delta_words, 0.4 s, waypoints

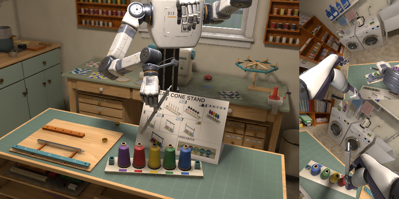R 37 546 1149, 12 99 3, -13 5 -99, 1, tips 15 36 124, 16 58 126, 6 45 63, -10 42 56, -22 41 51. L 135 205 1212, 0 100 0, -16 0 99, 96, tips 15 12 123, 21 -106 124, 4 -106 125, -13 -107 122, -28 -104 102. Base. Camera 840, 1 40 92, 100 -2 0

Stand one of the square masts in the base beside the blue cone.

R right 144 up 12 near 25 tipnear 4 ccw 3 tipright 19 close 1t501513495i502488495m500500500r500500500l501500500 L right 0 B500500500
